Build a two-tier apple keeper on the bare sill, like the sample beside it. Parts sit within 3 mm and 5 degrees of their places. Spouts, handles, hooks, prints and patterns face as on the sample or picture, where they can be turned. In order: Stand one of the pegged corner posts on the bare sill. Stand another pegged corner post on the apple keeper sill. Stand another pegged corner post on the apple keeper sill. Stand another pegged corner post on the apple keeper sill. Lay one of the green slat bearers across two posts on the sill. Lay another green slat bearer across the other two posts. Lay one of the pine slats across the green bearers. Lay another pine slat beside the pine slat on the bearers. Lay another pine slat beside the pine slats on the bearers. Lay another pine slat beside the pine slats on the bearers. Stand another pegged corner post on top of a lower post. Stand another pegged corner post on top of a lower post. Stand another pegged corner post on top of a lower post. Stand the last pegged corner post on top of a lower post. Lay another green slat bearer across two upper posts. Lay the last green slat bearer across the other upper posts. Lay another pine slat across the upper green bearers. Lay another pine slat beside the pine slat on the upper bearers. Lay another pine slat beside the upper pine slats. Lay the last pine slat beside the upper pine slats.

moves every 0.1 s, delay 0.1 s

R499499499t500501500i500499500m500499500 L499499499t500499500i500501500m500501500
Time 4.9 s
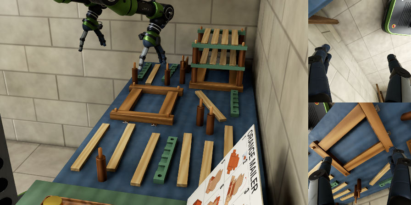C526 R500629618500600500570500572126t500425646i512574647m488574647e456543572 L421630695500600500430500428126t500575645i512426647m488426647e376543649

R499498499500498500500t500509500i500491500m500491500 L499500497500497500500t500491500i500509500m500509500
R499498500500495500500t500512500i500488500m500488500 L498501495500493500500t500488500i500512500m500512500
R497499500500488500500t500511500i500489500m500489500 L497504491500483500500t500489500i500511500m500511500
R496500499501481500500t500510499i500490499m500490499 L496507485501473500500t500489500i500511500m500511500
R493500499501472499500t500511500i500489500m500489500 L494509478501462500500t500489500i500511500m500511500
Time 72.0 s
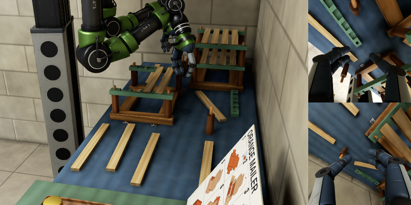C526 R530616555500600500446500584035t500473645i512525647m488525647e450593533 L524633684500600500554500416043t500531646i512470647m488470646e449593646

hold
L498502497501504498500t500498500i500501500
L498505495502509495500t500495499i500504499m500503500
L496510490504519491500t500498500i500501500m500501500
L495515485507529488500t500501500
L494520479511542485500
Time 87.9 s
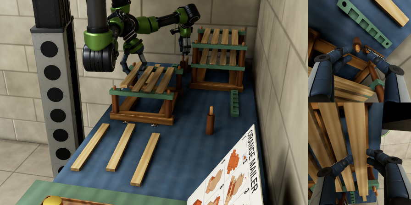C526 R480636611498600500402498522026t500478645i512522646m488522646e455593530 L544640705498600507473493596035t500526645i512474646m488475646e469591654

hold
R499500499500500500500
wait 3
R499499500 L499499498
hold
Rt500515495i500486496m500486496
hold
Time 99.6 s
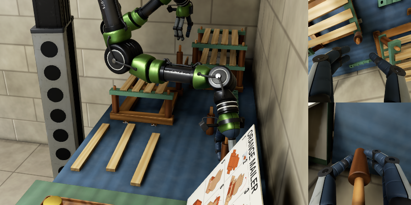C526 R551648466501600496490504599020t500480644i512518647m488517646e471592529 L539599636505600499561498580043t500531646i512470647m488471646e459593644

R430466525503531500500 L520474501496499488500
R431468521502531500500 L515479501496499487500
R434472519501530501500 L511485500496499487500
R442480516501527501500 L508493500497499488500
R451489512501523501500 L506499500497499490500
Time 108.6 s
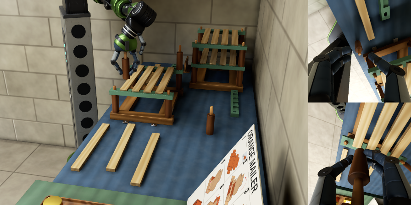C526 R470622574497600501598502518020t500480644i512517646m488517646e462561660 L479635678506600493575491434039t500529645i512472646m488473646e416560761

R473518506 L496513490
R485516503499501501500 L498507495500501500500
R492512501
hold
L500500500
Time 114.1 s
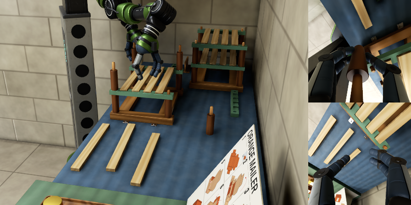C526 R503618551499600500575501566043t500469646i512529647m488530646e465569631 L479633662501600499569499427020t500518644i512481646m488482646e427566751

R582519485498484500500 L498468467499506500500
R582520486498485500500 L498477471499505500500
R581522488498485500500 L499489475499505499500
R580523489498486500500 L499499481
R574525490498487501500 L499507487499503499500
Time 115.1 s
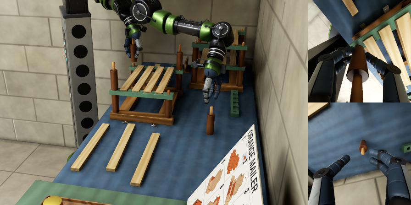C526 R556638541496600494549507587043t500469646i512529647m488530646e496567606 L479628648502600498562497421020t500518644i512481646m488482646e433568743

R502507500
hold
hold
Lt500482493i500518493m500518493
hold
hold
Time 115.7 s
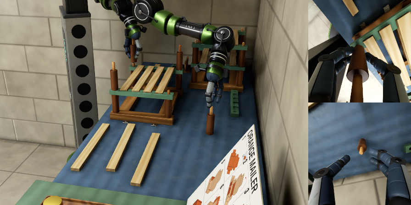C526 R557640541497600494548507587043t500469646i512529647m488530646e496567605 L478629649502600498562497422020t500518644i512481646m488482646e433568743

hold
hold
R498498501 L498500501
R498498502
hold
L498499501
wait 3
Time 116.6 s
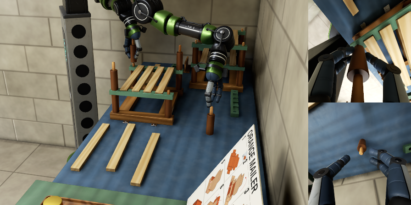C526 R557640541497600494548507587043t500469646i512529647m488530646e496567606 L478628649502600498562497422020t500518644i512481646m488482646e433568743

R498504500t500502500i500499500 L499501501501500500500
R499511501t500506499i500495499m500497500 L499503501502500501500
R499523501t500502500i500498500m500499501 L498506501
R499534501t500506498i500495499m500495499 L498508501502500501500
R499545501t500499500i500501500m500499500 L498511501
R499550501 L499513501
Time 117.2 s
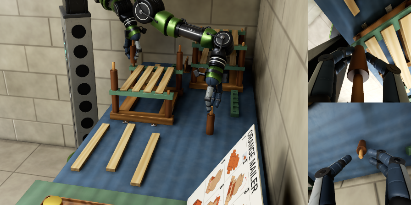C526 R557648541496600494549507587035t500474645i512526646m488527646e499566604 L478631649500600500562500421020t500518644i512481646m488482646e434568742

R499549501 L499517501
R499542501 L499520501
R499530501500500500500 L499522501
R499519501 L499521502
R499510501 L498519502t500481492i500517494m500516494
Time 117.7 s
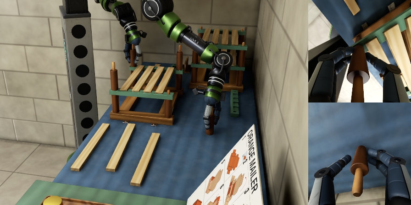C526 R557664541496600494549507587038t500472645i512527646m488527646e507562599 L478635649500600500562500422019t500518644i512481646m488483646e434569741

hold
L499514503
R500500499 L499509503
L499505503
L499502503
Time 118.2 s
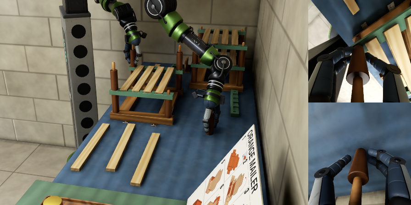C526 R557667542496600494548507587038t500472645i512527646m488527646e509561597 L478635648501600500562499421019t500517643i512480646m488482646e434569741

hold
L499502503
hold
hold
Rt500503500i500497500m500497500 L499502502t500485494i500513496m500513496
R500500501t500504500i500496500m500496500 Lt500495498i500504499m500504499
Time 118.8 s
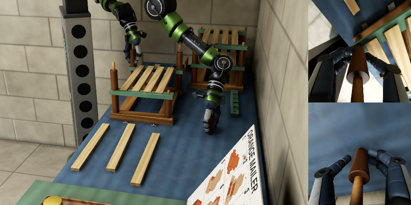C526 R557667541496600494549507587037t500472645i512527646m488527646e509561597 L478635649500600500562500421020t500518644i512480646m488482646e434569742

Rt500504500 L499501502t500501500i500499500m500499500
Rt500504500i500496500m500496500 Lt500502500i500498500m500498500
Rt500504500i500496500m500496500 L499497502t500503500i500497500m500497500
Rt500504500i500496500m500496500 L499492502t500503500i500496500m500496500
Rt500504500i500496500m500496500 L499483501t500509501i500493500m500490500
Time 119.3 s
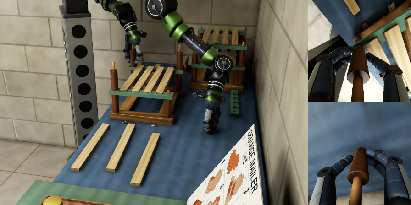C526 R557667542496600494548507587026t500478645i512522646m488521646e509561597 L478635649500600500562500422026t500522644i512477646m488479646e434569742

Rt500499500i500499500m500496500 L499474501t500509501
R499496501t500503499i500498499m500498499 L499465500t500507501m500494500
R499493501t500512496i500492498m500493498 L499460501500499500500
R498485501t500520492i500487495m500487495 L501460504500497500500
R497478501t500515494i500489496m500489496 L504464508500494500500
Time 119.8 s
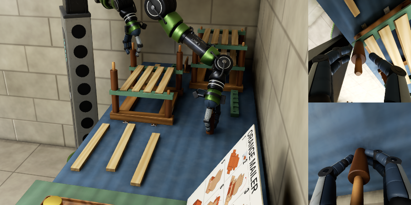C526 R557665542496600494548507587021t500481644i512520646m488519646e508561598 L478621649500600500563500422043t500531645i512471646m488471646e433568742

R492469504501501499500i500488496m500488496 L508473515500489500500
R485462507m500487496 L510483523500484500500i500499500
R475458512503502498500t500514495i500487496 L509495533500480500500
R466455517504503498500t500516494i500485495m500485495 L507505541500477500500
R458453522504504498500t500518493i500484495m500483494 L503513549500476500500
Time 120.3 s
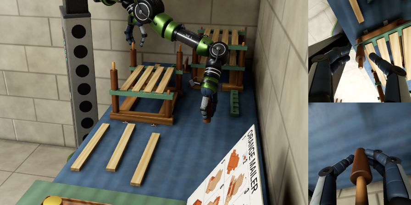C526 R551651545498600496550504586020t500482644i512520646m488519646e493568607 L482615659500600500578500438043t500531645i512470646m488470646e430567747

R451451526503504498500t500519492i500483494 L499518555500475499500
R447450528502505499500 L496522559501475499500
R445451529502505500500 L494525560501475499500
R447456529501505500500m500483493 L494527558501476500500
R450462526500505501500 L495528553500477500500
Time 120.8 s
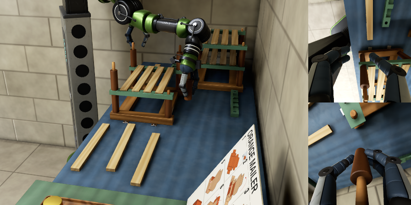C526 R531632556500600499556501583020t500482644i512519646m488519646e471570622 L482624682500600500595500468043t500531645i512470646m488470646e418561759

R457473522499504501500 L497529543500481500500
R465483518499503501500 L498529532500486499500
R475497513500502501500 L498527521501491499500
R484507508500502501500 L499523512
R492511504500501501500 L500516506501497500500
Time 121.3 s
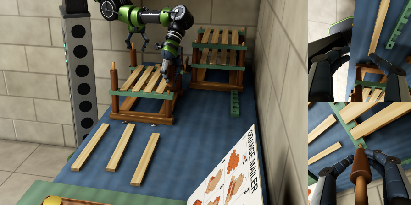C526 R518625563499600498559502581020t500482644i512519646m488519646e461569630 L481634694500600500599500487043t500531645i512470646m488470646e411558762

R496510502 L500510502
R498506501 L500505500
R499503500 L499503500500500500500
hold
hold
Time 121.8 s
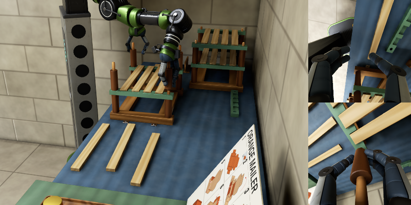C526 R516628564498600498560502580020t500482644i512519646m488519646e459569631 L481638695500600500599500489043t500531645i512470646m488470646e411558761

hold
L500499500
hold
R500500500
R501501499
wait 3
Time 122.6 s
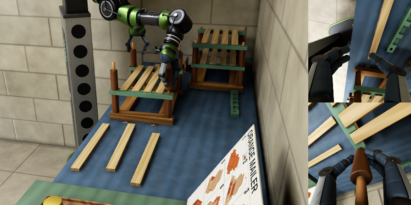C526 R517629563498600498560502580020t500482644i512519646m488519646e460569631 L481638695500600500599500489043t500531645i512470646m488470646e411558761

hold
R500501500501500500500
R500503501
R500505501502500500500
R499507501
R499510500
R499514500
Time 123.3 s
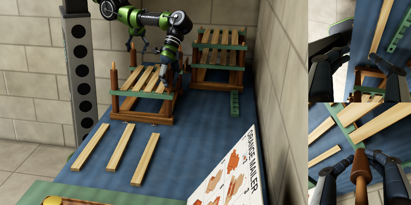C526 R517630564498600500560501580020t500482644i512519646m488519646e460569630 L481638695500600500599500489043t500531645i512470646m488470646e411558761

R499517500
R499521500
R499523500
R500523500
R500519500t500519492i500484495m500484495
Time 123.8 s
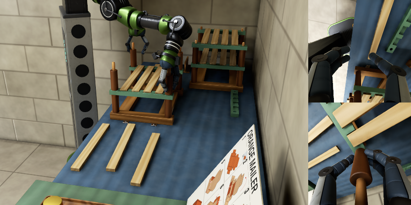C526 R517635564499600500560501580019t500482644i512519646m488519645e461569630 L481638696500600500599500489043t500531645i512470646m488470646e411558761

R500519500 L501500498
hold
hold
hold
hold
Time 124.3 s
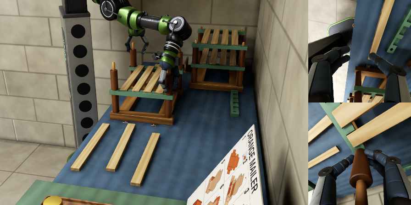C526 R517635564499600500560501580019t500482644i512519645m488519645e461569630 L481638696500600500599500489043t500531645i512470646m488470646e411558761

R499512500t500510497i500492498m500492498
R500505500t500499500i500499500m500499500
R500491500t500499500i500501500m500501500
R500475500t500498500i500502500m500502500
R500458499t500497500i500504500m500503500
R502448499500497500500t500492500i500508500m500508500
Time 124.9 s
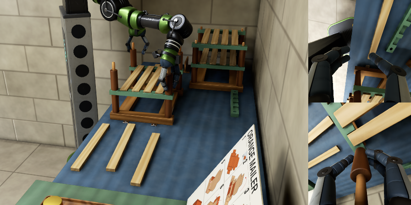C526 R517630563498600500560501580026t500479644i512523646m488521646e460569630 L481638695500600500599500489043t500531645i512470646m488470646e411558761

R509451498500489500500t500491501i500508500
R520460496500479500500m500506501
R534473496501468500500
R545486498501459500500i500501501m500502501
R556500506501453499500m500501500
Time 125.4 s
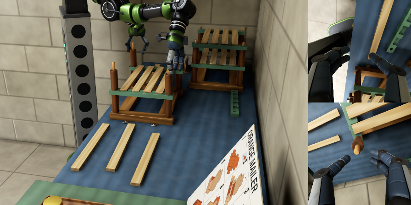C526 R526614562498600501532500595042t500470645i512530646m488529647e463569627 L481637695500600500599500489043t500531645i512470646m488470646e411558761

R561512516500451499500t500499500
R564521528500452498500
R563528536500454498500
R562532542500456498500
R560535545501458498500
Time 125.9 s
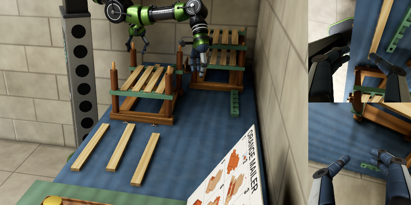C526 R552622572499600500467500594043t500469645i512530647m488530646e467570622 L481638695500600500599500489043t500531645i512470646m488470646e411558761

R559537547501460499500
R558538547501461499500
R557539548501462499500
R555540548501463499500
R554541548501464499500
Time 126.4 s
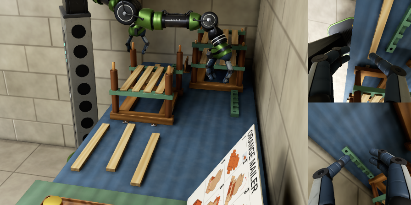C526 R573636589499600499426499567043t500469645i512530647m488530646e476570619 L481638695500600500599500489043t500531645i512470646m488470646e411558761

R552541546501466499500
R546541541501469499500
R539540535501474499500
R527536525501481499500
R516530516501488499500
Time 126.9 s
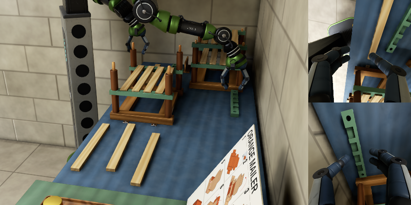C526 R593652605499600499404499529043t500469645i512530647m488530646e494568618 L481638695500600500599500489043t500531645i512470646m488470646e411558761

R507521509
R502513504
R500506502501499499500
hold
hold
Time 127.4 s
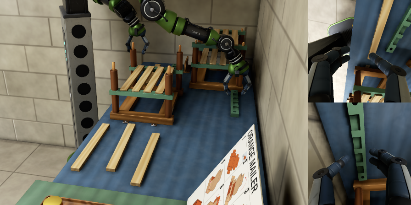C526 R596660608500600500402500521043t500469645i512530647m488530646e502566618 L481638695500600500599500489043t500531645i512470646m488470646e411558761

hold
R499506500i500498499
R499512500i500499499
R499522501
R500527501
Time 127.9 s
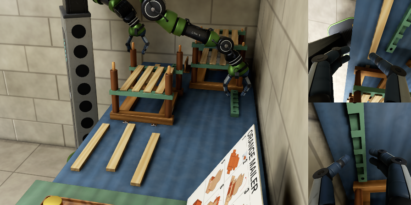C526 R596662608500600500402500521043t500469645i512529646m488530646e502566618 L481638695500600500599500489043t500531645i512470646m488470646e411558761

R499526501
R499520500
R498512500
hold
R499501500
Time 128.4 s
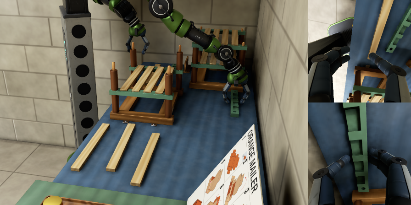C526 R596671609500600500402500521043t500469645i512529646m488530646e510563617 L481638695500600500599500489043t500531645i512470646m488470646e411558761

hold
hold
hold
Rt500504500i500496500m500495500 L499499502500497500500
R499499501 L498497505500493500500
Rt500504500 L496495510500486500500
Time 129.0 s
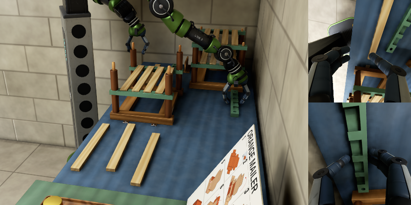C526 R596671609500600500402500521039t500471645i512528646m488528646e510563617 L481637696500600500600500490043t500531645i512470646m488470646e411558761

R499499501t500504500i500496500m500495500 L494493515500479500500
Rt500504500i500496500m500495500 L492490521500470499500
Rt500504500m500495500 L490487526500462499500
R500496500t500499500i500496500m500501500 L489485531500455499500
R499492500t500507498i500496499m500495498 L488484534500450500500
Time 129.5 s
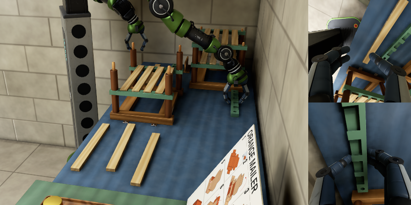C526 R596671609500600500402500521031t500475645i512523646m488523647e510563617 L479634703500600500596500527043t500531645i512470646m488470646e410556764

R499483499t500515495i500490497m500488496 L487483536501447500500
R497473498499501500500t500522491i500486495m500483494 L487482537501446500500
R494460494499505500500t500520492i500485495 L486482537501446500500
R490449490500509500500i500484495m500483495 L486483537501446500500
R485438487500514500500m500482494 L486485535501448501500
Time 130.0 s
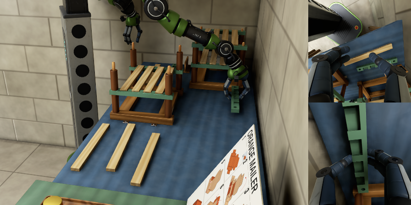C526 R596662608500600500403500524028t500477644i512523646m488523646e500567618 L474627718501600500553500585043t500531645i512470646m488470646e401554760

R481431488500519500500 L488486534501451501500
R479425493500522500500 L489487531501455500500
R479421499500523500500 L490489529500458500500
R479419505500523500500 L490491527500461500500
R480419510499523501500 L491492526500463500500
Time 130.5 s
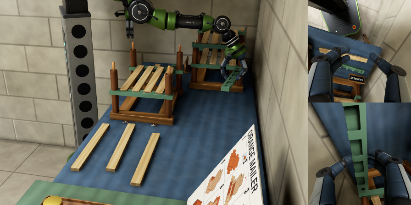C526 R588633605500600500412500548028t500477644i512523646m488523646e486570619 L470622731500600500489500599043t500531645i512470646m488470646e391554740

R481421514499523501500 L491494523501466500500
R482423517500523501500 L492498521501470500500
R484429517500521500500 L493503518501474500500
R485436516500519500500 L495507515500479501500
R488449514500516501500 L496510511500485501500
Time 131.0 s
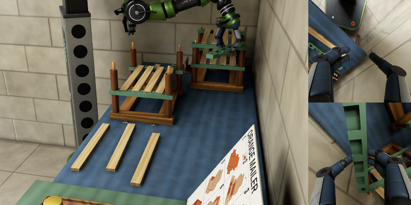C526 R582605610500600499429501571028t500477644i512523646m488523646e485570620 L467620740500600500450500587043t500531645i512470646m488470646e390555726

R490462513500514501500 L497512507500490500500
R492479510500511501500 L498511503
R494493507500508500500 L499508501
R496502504
R497505502 L499502500
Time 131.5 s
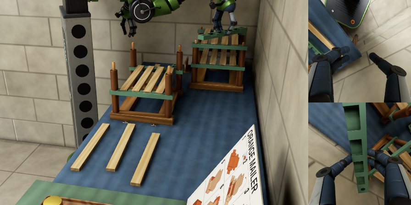C526 R578591615500600499445501583028t500477644i512523646m488523646e489569621 L466625743500600500438500579043t500531645i512470646m488470646e392557720

R498504501500501501500
R499502500
L499500500
hold
hold
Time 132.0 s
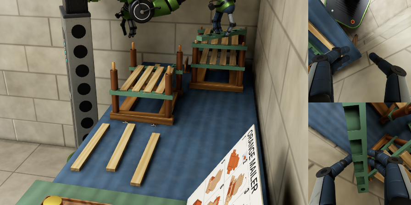C526 R577592615499600499446500584028t500477644i512523646m488523646e489569621 L466625743500600500438500579043t500531645i512470646m488470646e392557720

hold
Rt500518494i500483494
hold
R498499500
hold
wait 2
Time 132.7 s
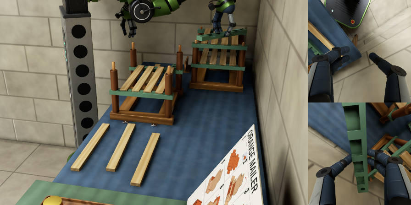C526 R577593615499600499446500584028t500477644i512522646m488522646e489569621 L466625743500600500438500579043t500531645i512470646m488470646e392557720

B500500499
B500495492
B500487479
L500499498 B499477464
B498469451
B498461441
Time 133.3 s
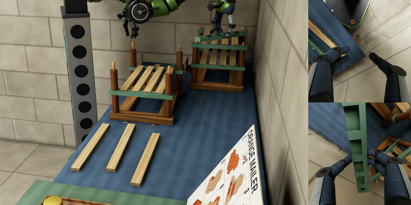C526 R574592600499600499452501588028t500477644i512522646m488522646e486569608 L474626735500600499444501583043t500531645i512470646m488470646e400557716

B498456433
B497454428
B496454426
R497498502500500499500 L497500501 B497456429
B497459435
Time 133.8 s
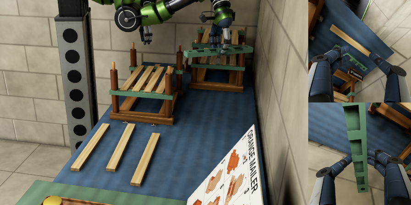C526 R557593542499600500476500597028t500477644i512522646m488522646e473569574 L494625698500600500467500595043t500531645i512470646m488470646e418557700

B498464443
B498471454
B499480467
B500489482
hold
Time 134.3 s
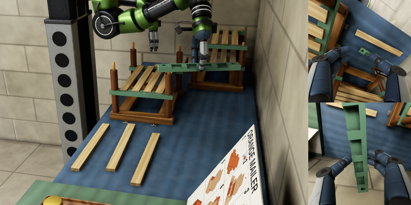C526 R536593507500600500494500600028t500477644i512522646m488522646e462569556 L502625672500600501484499599043t500531645i512470646m488470646e427557689

hold
hold
hold
hold
hold
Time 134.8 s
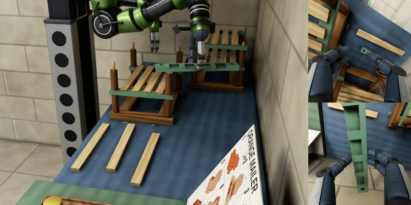C526 R537592509499600500494500600028t500477644i512522646m488522646e462569557 L502625673500600500485500599043t500531645i512470646m488470646e427557690

R498505499500504499500 L501503501500497500500
R497511502499510497500 L506509505500492500500
R495523506498521495500 L513519510500483500500
R493534508497532492500 L521529515500473499500
R491547510498543489500 L529542520501460499500
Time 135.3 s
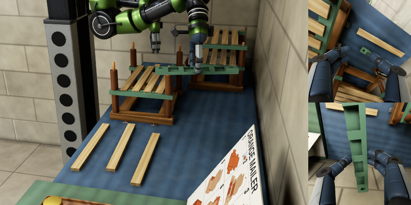C526 R536597508503600499508501600028t500477644i512522646m488522646e459570558 L505629674500600500474500597043t500531645i512470646m488470646e430560682

R489555510499552486500 L535551525501449499500
R487559512501559483500 L537555529501439498500
R486558514502563481500 L535554532500434497500
R484554517505565480500 L529547532499431496500
R483548519507566480500 L523539531499430496500
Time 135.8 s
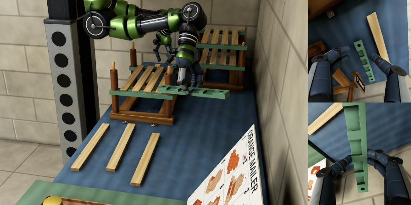C526 R533617513518598491568494573028t500477644i512522646m488522646e454570560 L518647683502600501419501559043t500531645i512470646m488470646e448567669

R481538521510566480500 L516529529498429496500
R480528523513567481500 L511520527497429497500
R479515527516567482500 L507512524497429498500
R478504530518566484500 L505506522496429499500
R475490534519566487500 L503501520496429500500
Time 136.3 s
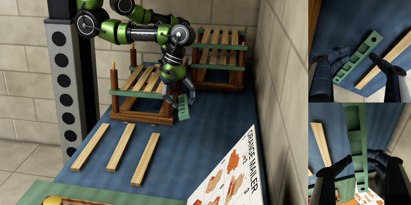C526 R526633523533592479591463480028t500477644i512522646m488522646e443570565 L526660695506600502411506456043t500531645i512470646m488470646e467570668

R472477538520565490500 L501498519496429500500
R468464543520563494500 L500495517496429500500
R465454547520559498500 L500492516496429500500
R462449550519552502500 L500490515496429501500
R460448552518545505500 L500490514497430501500
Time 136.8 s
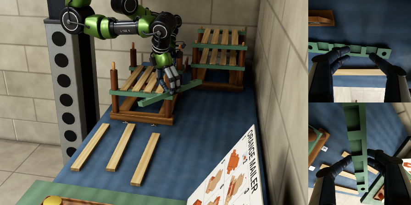C526 R515624537525594477541468415028t500477644i512522646m488522646e430568571 L527659702504600501479502402043t500531645i512470646m488470646e467570667

R457452553516537507500 L500489514497430502500
R456458552514531508500 L499490513498431501500
R457468549512525509500 L500493512498435501500
R460478545510520509500 L499497510499440501500
R468491536508514507500 L500504508499452501500
